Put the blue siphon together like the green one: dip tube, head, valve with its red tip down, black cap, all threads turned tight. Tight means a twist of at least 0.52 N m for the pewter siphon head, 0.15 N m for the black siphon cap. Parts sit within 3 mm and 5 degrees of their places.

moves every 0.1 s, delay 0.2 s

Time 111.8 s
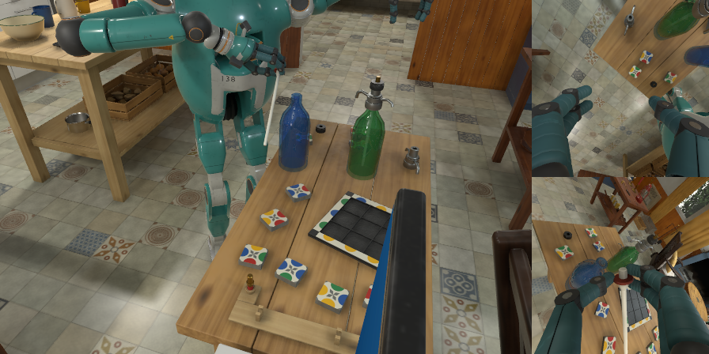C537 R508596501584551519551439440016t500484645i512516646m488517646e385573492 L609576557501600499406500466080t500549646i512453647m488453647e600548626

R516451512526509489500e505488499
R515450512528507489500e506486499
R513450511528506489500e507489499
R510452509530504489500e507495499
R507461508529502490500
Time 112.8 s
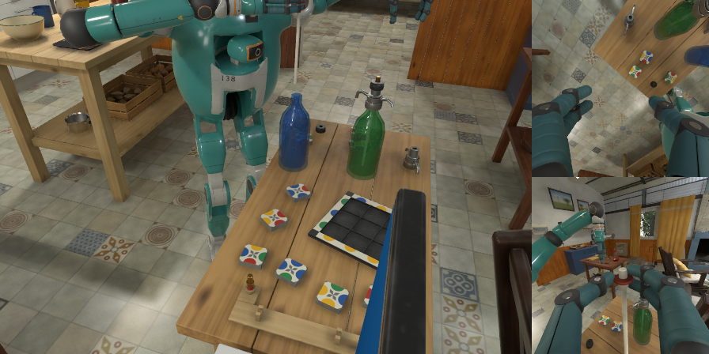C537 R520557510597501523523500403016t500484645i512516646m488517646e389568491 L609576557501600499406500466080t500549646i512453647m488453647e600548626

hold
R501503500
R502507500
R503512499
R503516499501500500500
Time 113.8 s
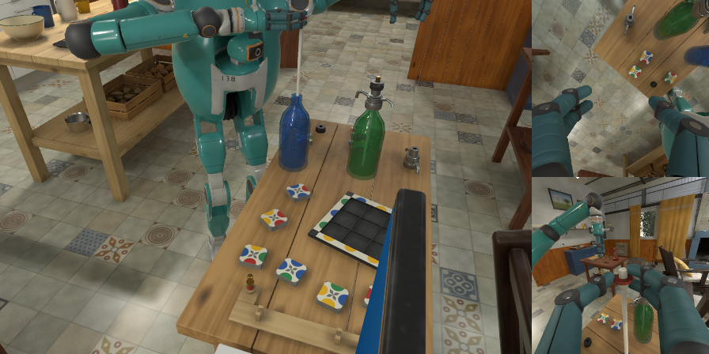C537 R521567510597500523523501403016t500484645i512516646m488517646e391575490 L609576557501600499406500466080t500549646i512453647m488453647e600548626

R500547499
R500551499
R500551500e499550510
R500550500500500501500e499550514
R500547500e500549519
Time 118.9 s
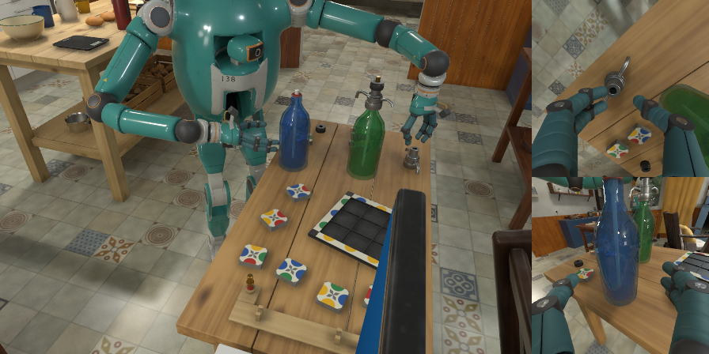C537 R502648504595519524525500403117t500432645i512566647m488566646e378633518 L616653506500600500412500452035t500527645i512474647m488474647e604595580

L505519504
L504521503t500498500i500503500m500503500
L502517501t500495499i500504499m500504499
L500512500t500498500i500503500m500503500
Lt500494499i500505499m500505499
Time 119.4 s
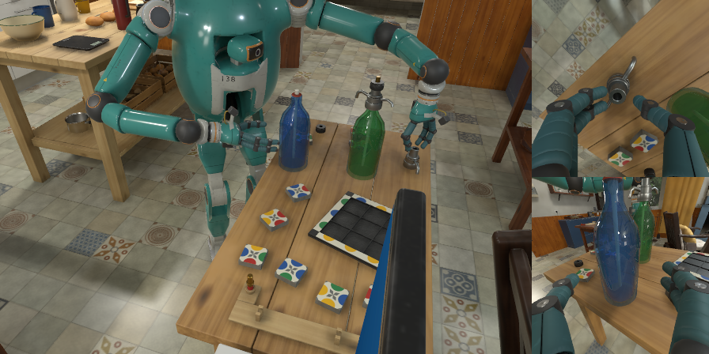C537 R502648504595519524525500403117t500432645i512566647m488566646e378633518 L618661508500600500412500452035t500526645i512474647m488474647e603598581

Lt500501500i500499500m500499500
Lt500498500i500503500m500503500
Lt500497501i500504501m500504501
Li500504501m500504501
Lt500496500i500505500m500504500
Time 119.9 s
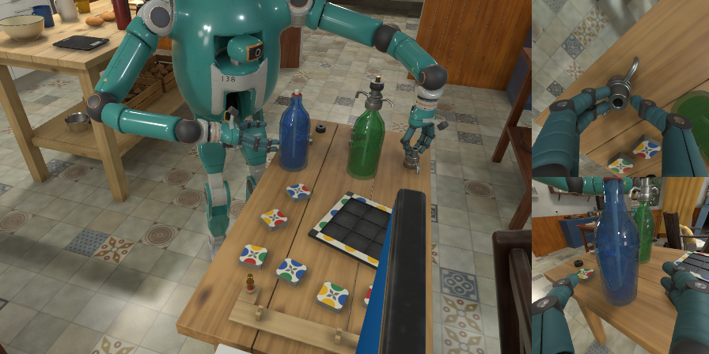C537 R502648504595519524525500403117t500432645i512566647m488566646e378633518 L618664508500600500412500452026t500522645i512479646m488479646e603599581

Lt500495500i500500499m500506500
Lt500495500
Lt500499500i500502500m500501500
Lt500491496i500511497m500508496
L500501500t500482491i500518494m500515493
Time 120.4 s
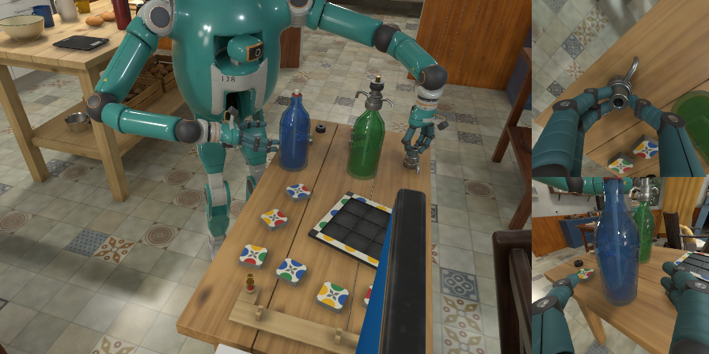C537 R502648504595519524525500403117t500432645i512566647m488566646e378633518 L618664508500600500412500452018t500517646i512481646m488483648e603599581

Lt500479489i500519493m500518492
Lt500479489
Lt500483492i500514495m500514495
hold
hold
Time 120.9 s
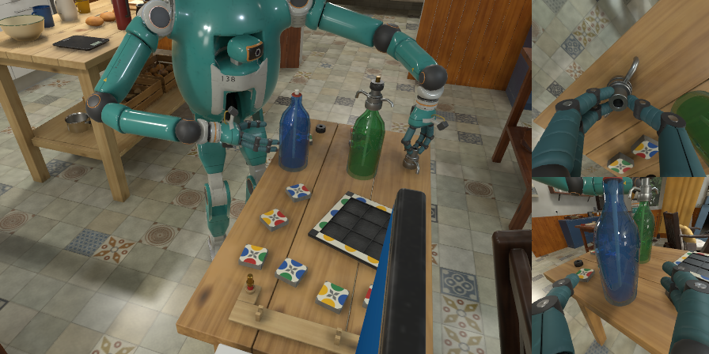C537 R502648504595519524525500403117t500432645i512566647m488566646e378633518 L618664508500600500412500452014t500515645i512484646m488485646e603599581

R504501502 L501494500500499500500
R510502504 L501486501500496500500
R516503506 L499470501500490500500t500482492i500516494m500515494
R521504508t500506500i500497500m500495500 L497455503500484500500t500483493i500515495
R524504509i500496500 L495445507500477500500t500481491i500517493m500516493
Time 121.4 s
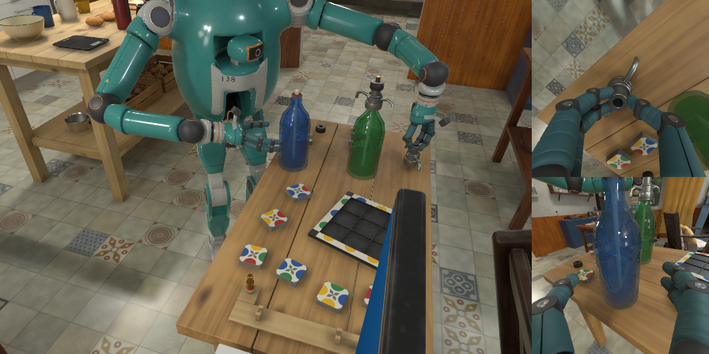C537 R505649505595518524525500403117t500432645i512566647m488566646e379634517 L618660508500600501415500448014t500515645i512484646m488485646e604598581

R524504508t500505500i500496500m500495500 L492442511500473500500t500478489i500518492m500518492
R524505507t500503500i500496500m500497500 L488443515500472500500t500476487i500520491m500520491
R523505506i500496500m500495500 L483445518500471500500i500520492
R516503505t500502500i500496500m500495500 L476449522501469500500t500476488e504470518
R509502503t500502500i500496500m500494500 L470453524501468501500e503469519
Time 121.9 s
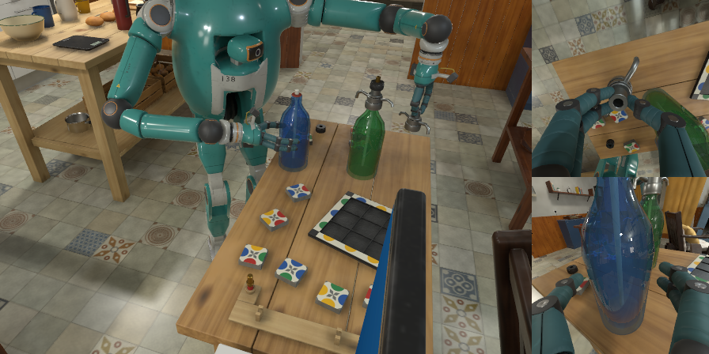C537 R518651509595518525525500403104t500439645i512561647m488560646e390637514 L614629513500600499448500415013t500515644i512484646m488485646e607586586

R504501502t500503500i500496500m500494500 L462459525501468501500e501469519
R502501501t500503500i500496500m500494500 L456465523501468501500e499473514
Rt500503500i500496500m500494500e500496496 L451469517500467500500e498481505
Rt500503500i500496500m500499500 L446474511500466500500e497484494
R500501500t500504500i500496500 L444479502501466501500e495484481
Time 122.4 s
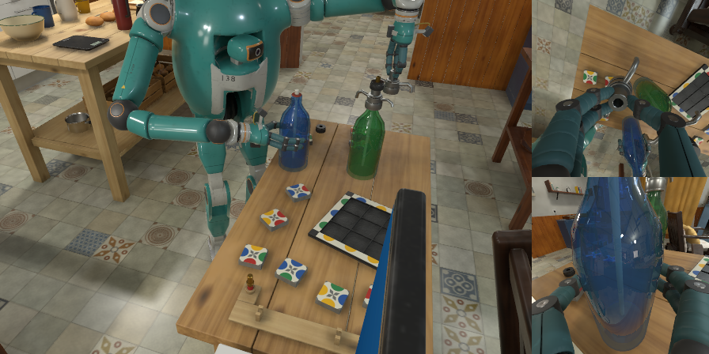C537 R522652510595518524525500403094t500443645i512555647m488552646e394637513 L594606526501600499506499400013t500515644i512484646m488485646e608570596

Rt500504500i500496500 L443479494500465501500e492481472
Rt500499500i500496500 L443483487500464501500e489481464
Rt500504500m500495500 L444483481500464501500e485480459
Rt500516500i500489500m500486500 L445486476500463501500e479480453
Rt500528498i500481499m500478499 L447488472500462500500e475482452
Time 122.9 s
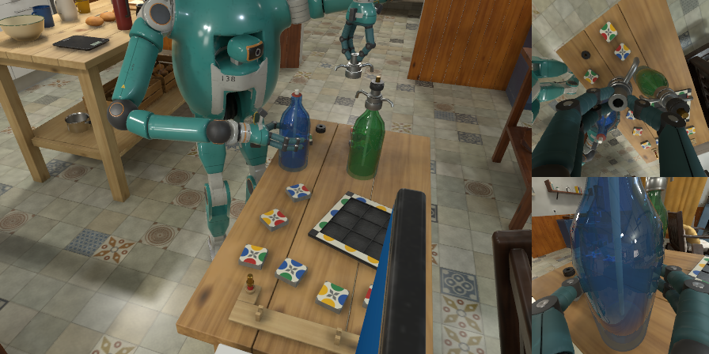C537 R522652510595518524525500403090t500444645i512551647m488553646e394637512 L563595524501600500566499425013t500515644i512484646m488485646e604560586

Rt500531497i500478499m500477499 L448493470500462500500e472488452
Rt500531496i500476498m500475498 L450498468500462500500e469490455
L454507469499462500500
Rt500531497 L461516473499465500500
Rm500474498 L476517484499476501500
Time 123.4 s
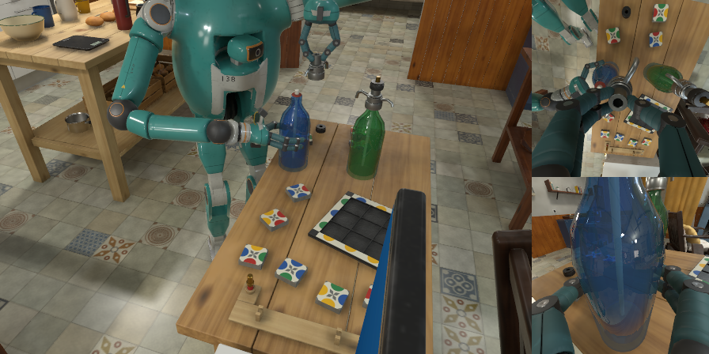C537 R522652510595518524525500403086t500448645i512550647m488551646e394637512 L534591509501600501599499486013t500515644i512484646m488485646e589551559

L491514494499487501500
L498507499500494500500
hold
hold
hold
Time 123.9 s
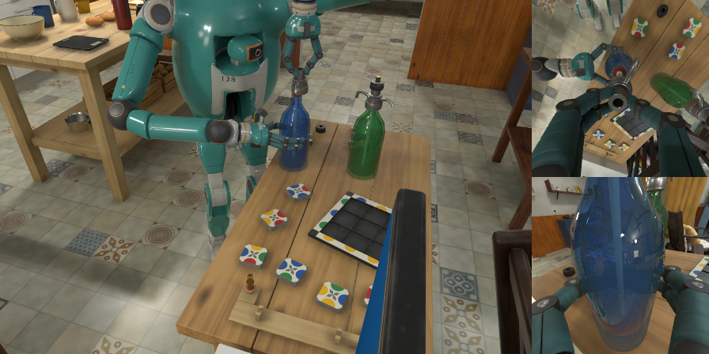C537 R522652510595519524525500403086t500447645i512550647m488551646e394637512 L525598503501600500598499518013t500515644i512484646m488485646e581552550

L500499505500500502500
L499500511500500504500
L499504512501500504500
L499508510501500503500
L499511506
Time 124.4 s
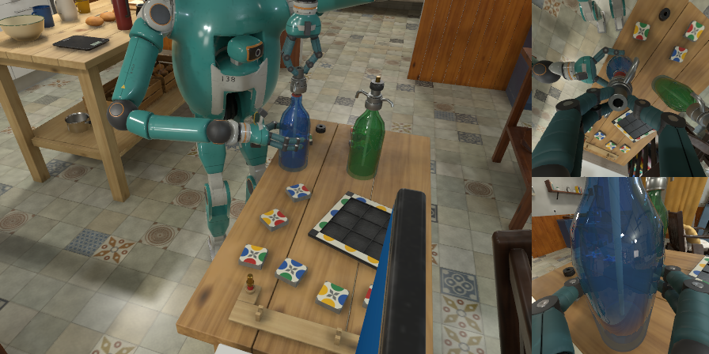C537 R522652510595518524525500403086t500447645i512550647m488550646e394637512 L524598506497600500598503518013t500515644i512484646m488485646e583552552

L500513502
L500512500
L499510500
L499508500
L500506499
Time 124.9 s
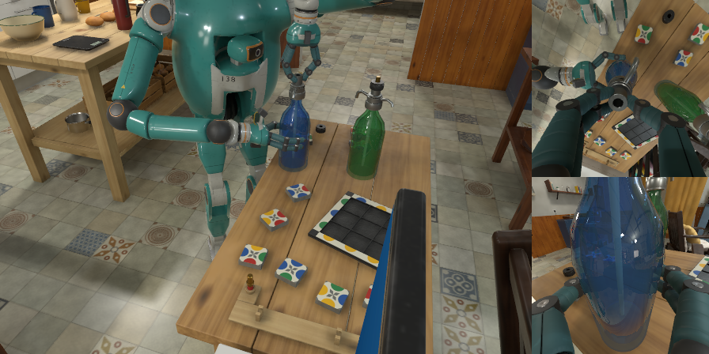C537 R522652510595518524525500403086t500447645i512550647m488550646e394637512 L524605508495600501598505518013t500515644i512484646m488485646e586556553

hold
hold
L501504499
hold
L501504499501502500500
L500504498500514500500
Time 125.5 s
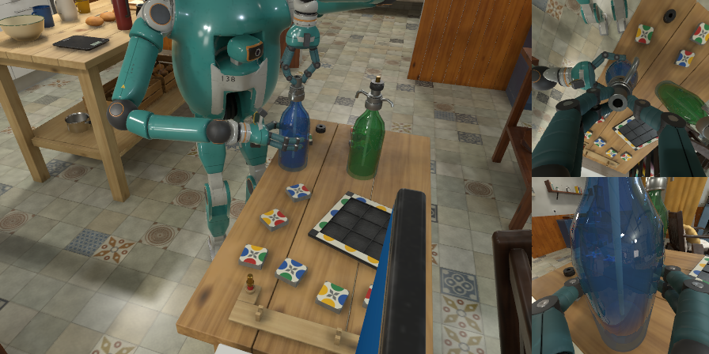C537 R522652510595518524525500403086t500447645i512550647m488550646e394637512 L524606508495600501598505518013t500515644i512484646m488485646e586557553

L500504497500528500500
L500504497500541500500
L499504498500550500500
L498504498500554500500
L498504498500555500500
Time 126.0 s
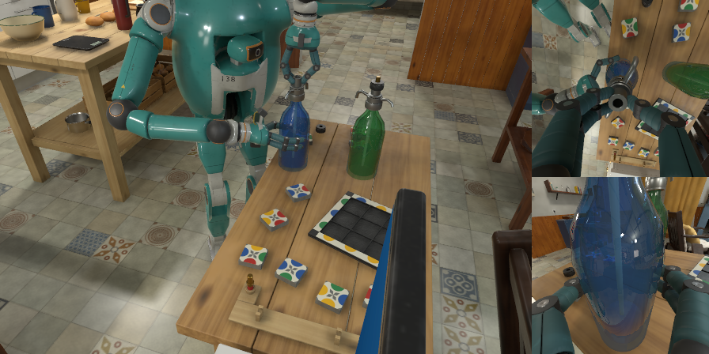C537 R522652510595518524525500403086t500447645i512550647m488550646e394637512 L524606508496600503595505471013t500515644i512484646m488485646e585559551

L498504499500554500500e495505494
L498504500500555500500t500477489i500521491e496504495
L497504500500555500500e496497497
L497503501500555500500e497496498
L497503502500555500500
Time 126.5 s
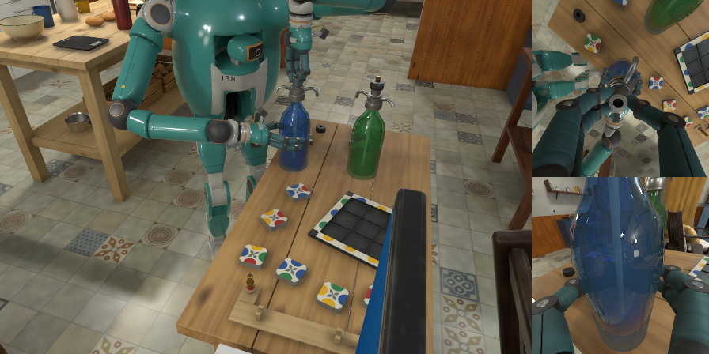C537 R522652510595518524524500403086t500447645i512550646m488550646e394636512 L523606508501600504525504403013t500515644i512484646m488485646e583562548

L498503502500555500500e499503498
L499504502500555500500e500495502
L499504503500555500500e502497503
L499503504500555500500e502504501
L500503504501555500500e504508501
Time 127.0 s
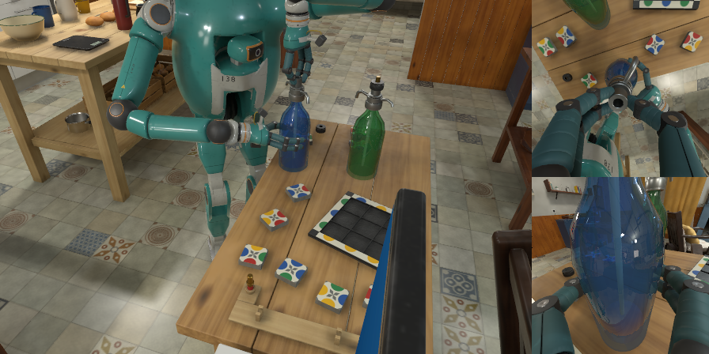C537 R522652510595519524524499403086t500447645i512550646m488550646e394636512 L522606508504600500430503428013t500515644i512484646m488485646e582560548

L501504503501555499500e505508502
L502504503500556500500e505509503
L502503503500556500500e506510504
L502503503501555500500
L503503502501555499500
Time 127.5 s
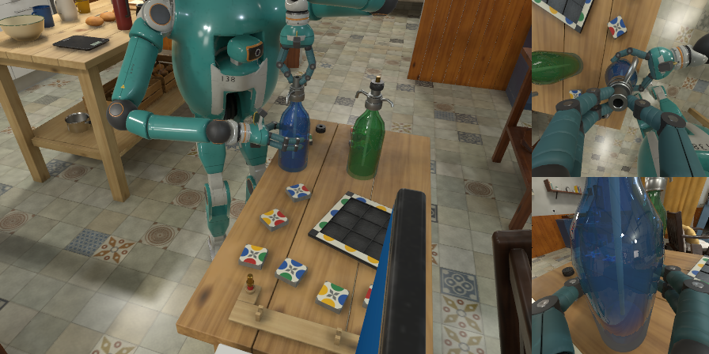C537 R522652510595518524524499403086t500447645i512550646m488550646e394636512 L522606509503600495403504523013t500515644i512484646m488485646e584562549

L503503502500555500500
L503503501500555500500e505508504
L504503501500555500500e505498506
L503503500501555499500e504496505
L503503500501554499500
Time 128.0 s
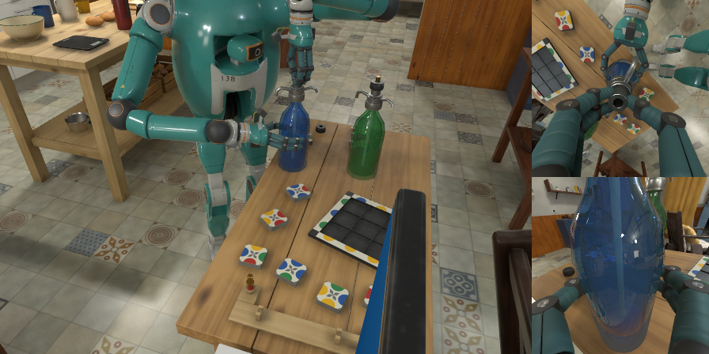C537 R522652510595519524524500403086t500447645i512550646m488550646e394636512 L523606509498600494469505595013t500515644i512484646m488485646e586567550

L503503499500546500500
L503504499500535500500t500482492i500516493m500515494
L502504500500521499500t500494498i500506499m500505499
L502503500501509499500t500501500i500499500m500499500
Lt500502500i500498500m500498500
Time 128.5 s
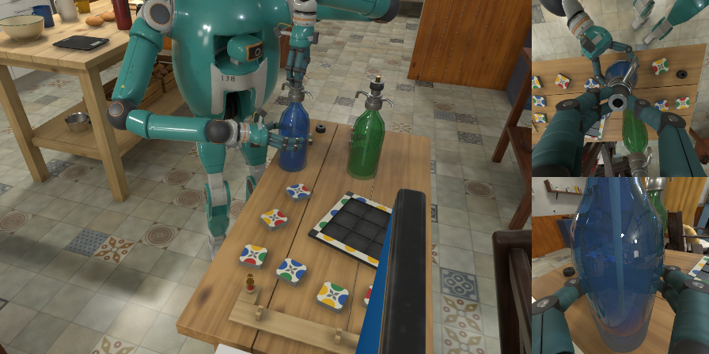C537 R522652510595518524525500403086t500447645i512550646m488550646e394636512 L524606509495600497548506587014t500515644i512484646m488485646e587568551

Lt500503500i500497500m500497500
L501503500500500500500t500504500i500497500m500496500
Lt500506500i500496500m500494500
hold
Li500497499m500497500
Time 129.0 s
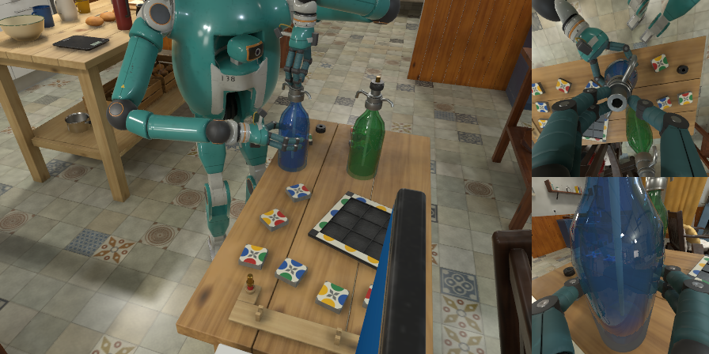C537 R522652510595519524525500403086t500447645i512549646m488550646e394636512 L524607509495600497552505585023t500520645i512479647m488481646e587569551

L501500500500492500500t500501501i500499500
L500500501500478500500t500501501
L499500502500464500500i500501500e501491502
L499500502499452500500
L499500502499444500500
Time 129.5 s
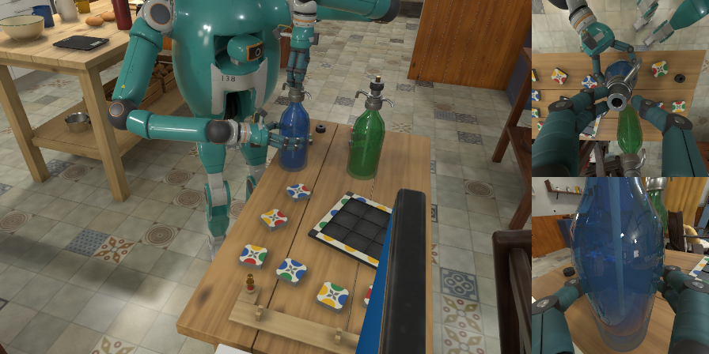C537 R522652510595518524525500403086t500447645i512549646m488550646e394636512 L524607509496600496531505595030t500524646i512476647m488477646e587568551

L498499502500442500500
L498500501500443500500
L497500500499443500500
L497500500499442500500e494489497
L498500500499442501500
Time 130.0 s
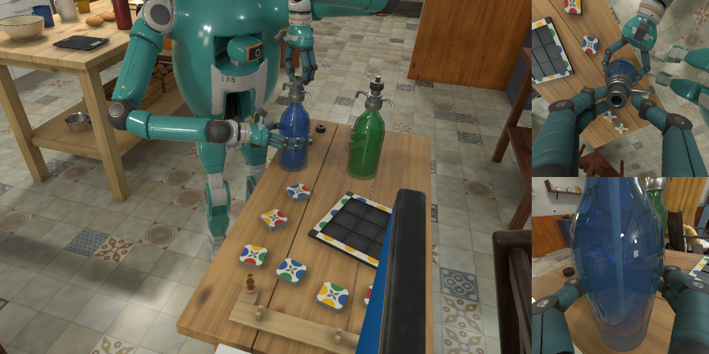C537 R522652510595518524525500403086t500447645i512550646m488550646e394637512 L523607510501600494433506574030t500524646i512477646m488477646e586563551

L498500499499442501500
L499500499499442501500
L499499498499442500500e495490498
L499500498499442500500
L499500498498442501500
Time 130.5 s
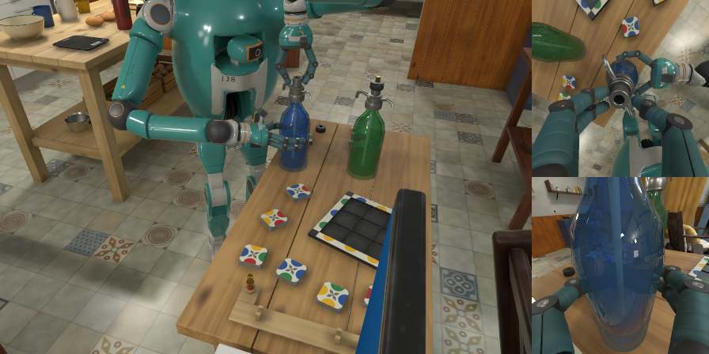C537 R522652510595518524525500403086t500447645i512550646m488550646e394637512 L522607509506600496404504474030t500524646i512477646m488477646e583558550

L500500498498443501500
L501499498499442501500
L501499498499442501500e499491503
L502500499498442501500
L502500499498443501500
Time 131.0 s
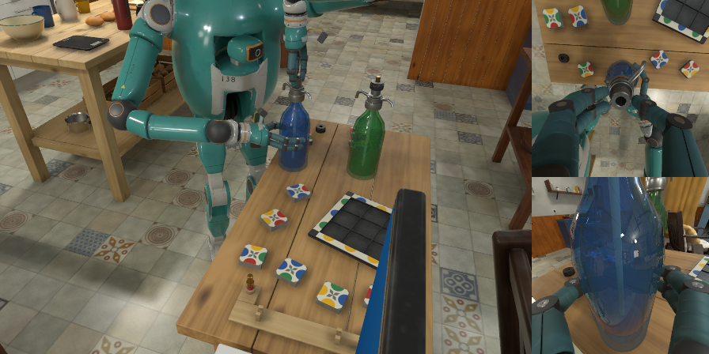C537 R522652510595518524525500403086t500447645i512550646m488550646e394637512 L522606508505600501480502402030t500524646i512477646m488477646e581554549

L502500500498443502500
L502499500498442502500e502489508
L502500501499447501500t500495500i500505500m500504500
L502500501499457501500
L501500501499470501500t500495500m500504500
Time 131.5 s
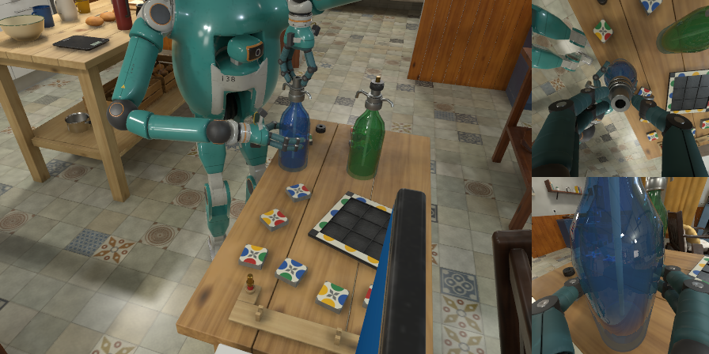C537 R522652510595518524525500403086t500447645i512550646m488550646e394637512 L523606508501600501577500436030t500524646i512477646m488477646e582549553

L500499500499486500500t500495500i500505500m500504500
L500500500t500495500i500505500m500504500
L500500500500501500500t500500499m500504500
L500500500500509500500t500494498i500503499m500503499
L500501500500521500500t500484493i500510496m500510496
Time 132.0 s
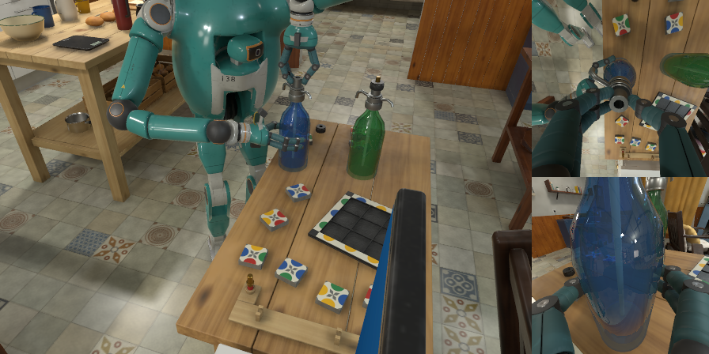C537 R522652510595518524525500403086t500447645i512550646m488550646e394637512 L524606508500600499595500468018t500518646i512483647m488482647e583547554

L500500500500534500500t500475488i500516493m500517493
L499500500500545500500t500480491i500513495m500514495
L498500500500552500500t500480491i500513495m500515494
L498500500500554500500t500478489i500515494m500517493
L499500500500554500500t500476488i500517493m500519492e500506497
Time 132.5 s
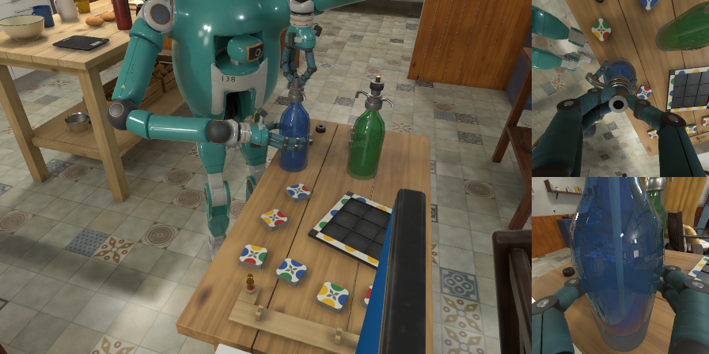C537 R522652510595518524525500403086t500447645i512550646m488550646e394636512 L523606508500600499561500421014t500516645i512486646m488484646e584550553

L499500500500554500500
L498500501500554500500
L498500501500554500500i500516493
L499500501500554500500
L499500501500554500500e501505499
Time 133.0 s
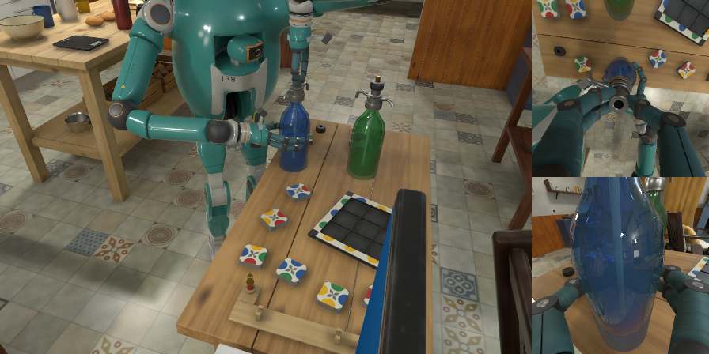C537 R522652510595518524524499403086t500447645i512549646m488550646e394637512 L523606508500600500465499406013t500516645i512486646m488484646e584555552

L499500502500554500500
L499500502500554500500
L499500502500554500500
L499500502500554500500
L500500502500554500500
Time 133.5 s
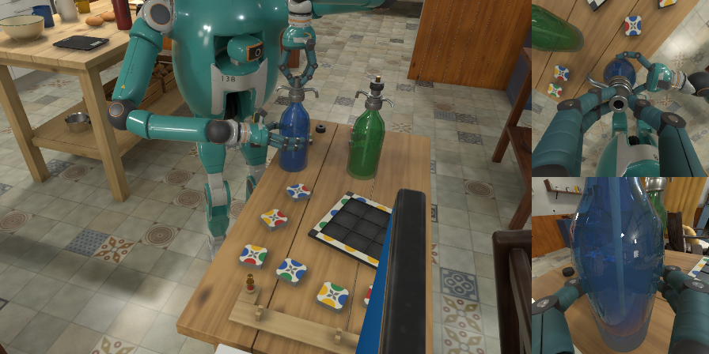C537 R522652510595518524524499403086t500447645i512550646m488550646e394636512 L523606508500600499402500481013t500516645i512486646m488484646e584559550

L501500502500555500500e500504499
L501500502500554500500
L501500502500554500500
L501500501501554500500e501503500
L501500501501554500500e501495502
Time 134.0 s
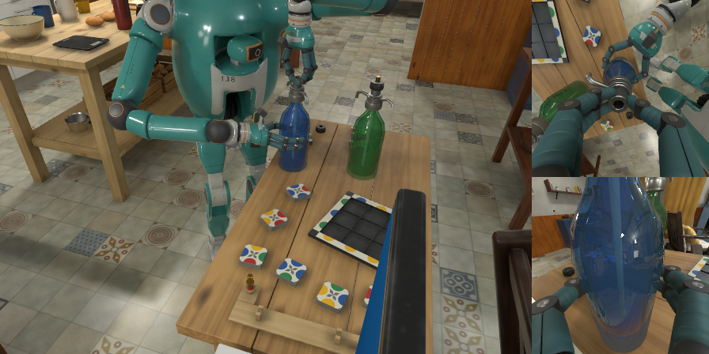C537 R522652510595518524524499403086t500447645i512550646m488550646e394636512 L523606509500600499432500574013t500515645i512486646m488484646e584563549

L502500501500554500500
L502500501500554500500
L501500500500549500500e500505499
L501500500500540500500
L501500500500527500500t500487495i500508497m500510497
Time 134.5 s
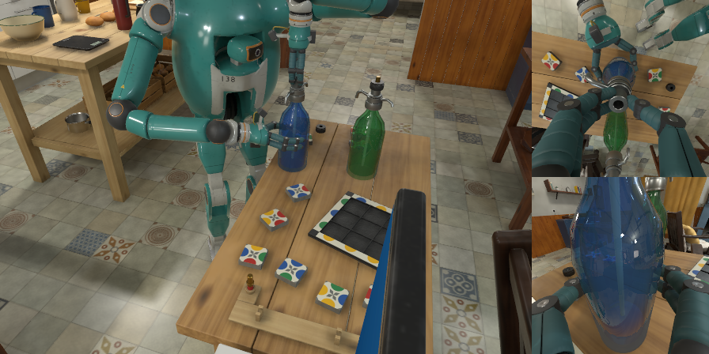C537 R522652510595518524524500403086t500447645i512550646m488550646e394636512 L523607509500600499527501596013t500515645i512486646m488484646e585564549

L501499500500514500500t500501500i500501500m500501500
Lt500502500i500499500m500499500
Lt500503500i500498500m500498500
Lt500503500i500497500m500496500
Lt500505500i500495500m500495500
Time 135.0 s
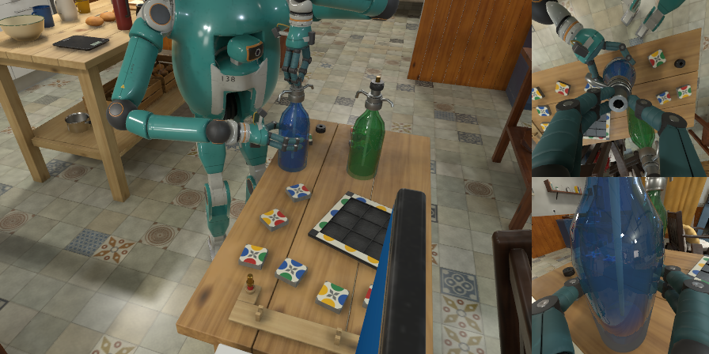C537 R522652510595518524525500403086t500447645i512550646m488550646e394636512 L523606509500600499558501582018t500518645i512484646m488482646e585565549

Li500494500m500495500
Lt500503500i500494500
L500500500500498500500t500502500i500497500m500499500
L500500500500487500500m500501500
L499500500500473500500i500501500
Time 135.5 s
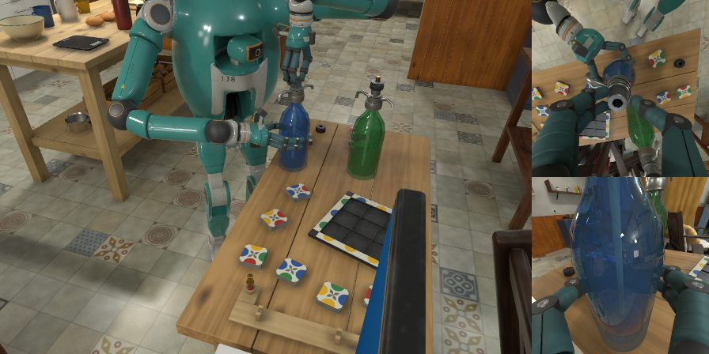C537 R522652510595518524525500403086t500447645i512550646m488550646e394637512 L523606509500600499557501582029t500523645i512477646m488476647e585565549

L499500500500460500500
L499501501500451500500
L499501500500447500500e501491503
L499500500500447500500
L499499500500446501500
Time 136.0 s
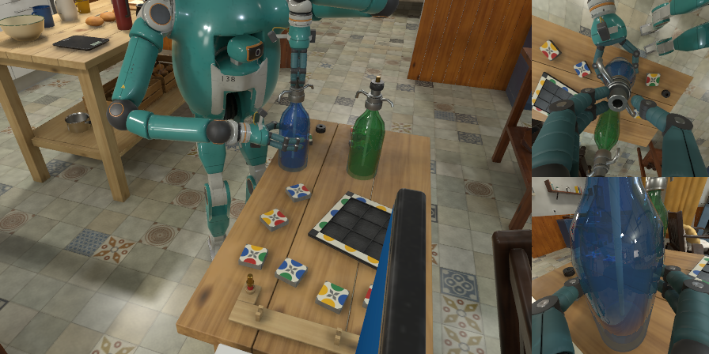C537 R522652510595518524525500403086t500447645i512550646m488550646e394637512 L523607509500600499493501600030t500524645i512477646m488477647e585564549

L499500500500446501500
L499500499500447500500
L499500499501447500500e498491501
L500500499500446500500
L500500499500446500500
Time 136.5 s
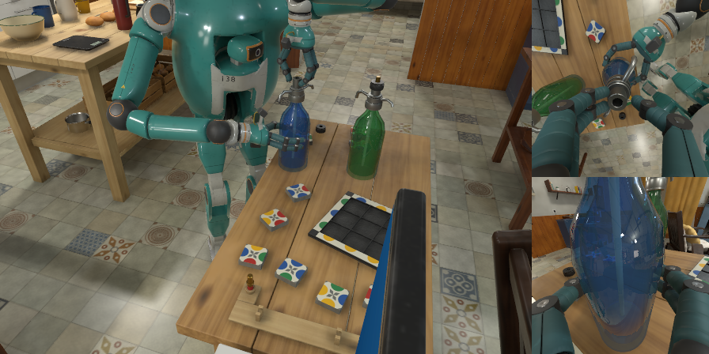C537 R522652510595518524525500403086t500447645i512550646m488550646e394637512 L522606509499600500412500547029t500524645i512477646m488477647e584560550

L500501499500447500500
L500500499500447500500e498490502
L500500499500446500500
L501500499501446500500
L501500499501446500500
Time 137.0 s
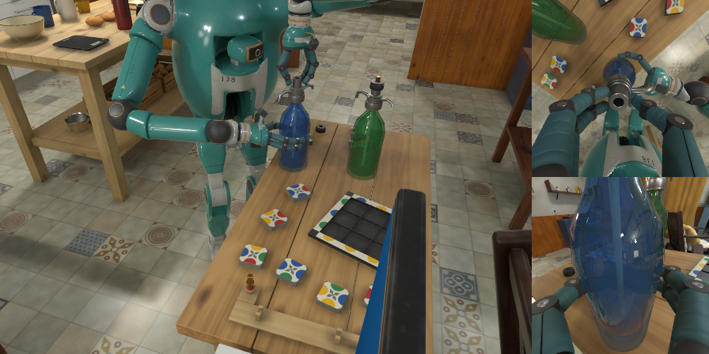C537 R522652510595518524525500403086t500447645i512550646m488550646e394637512 L522606508499600499414499449029t500524645i512477646m488477647e584555551

L501500499500447499500e498489503
L501500500500447499500
L501500500500447500500
L501500500500447500500
L501500500500446500500
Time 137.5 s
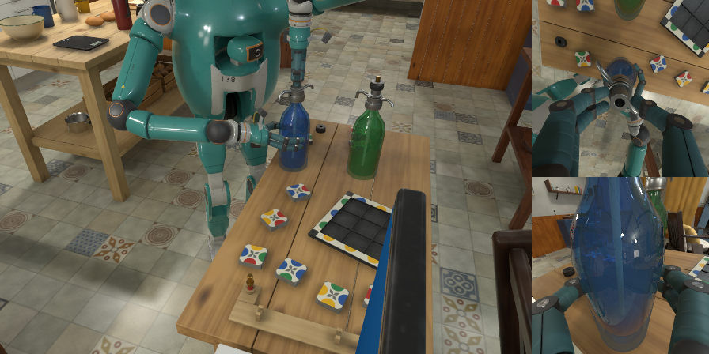C537 R522652510595518524525500403086t500447645i512550646m488550646e394637512 L523606508500600500498500400029t500524645i512477646m488477647e583550553

L501500501500447500500e498490504
L501500501500449500500t500496500i500504500m500504500
L501500501500456500500m500505500
L500500501501465500500t500496500i500505500m500505500
L500500500501480500500t500496500i500505500m500505500
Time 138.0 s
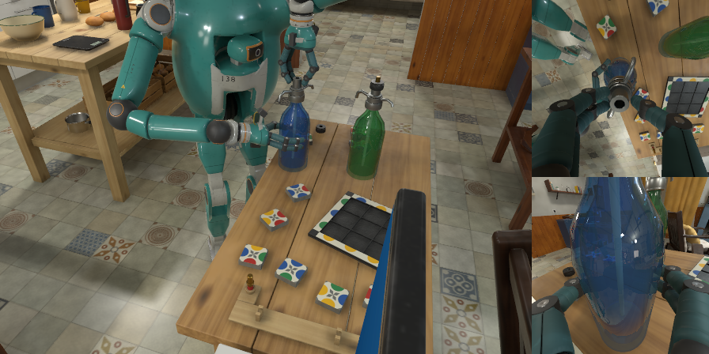C537 R522652510595518524525500403086t500447645i512550646m488550646e394636512 L523607508500600499582500443026t500522645i512479646m488479647e583545555

L500500500500493500500t500496500i500505500m500505500
Lt500501500i500505500m500501500
L500500500500503500500t500495499i500503499m500504499
L500500500500515500500t500485494i500510496m500511496
L500500500500528500500t500475488i500516492m500518492e501503499
